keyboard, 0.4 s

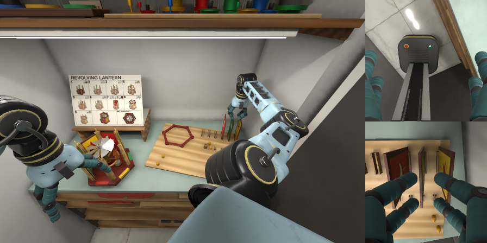R 312 464 617, 5 100 7, 98 -3 -22, 19, tips 19 -18 131, 19 17 131, -19 18 131, -19 -18 131. L -265 344 157, 0 100 0, 50 0 86, 112, tips 19 66 131, 19 -66 131, -19 -66 131, -19 66 131. Base. Head -60 39. Camera 1459, 0 63 77, 100 0 0

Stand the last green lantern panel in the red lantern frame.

R> a4 f12 w4 x1
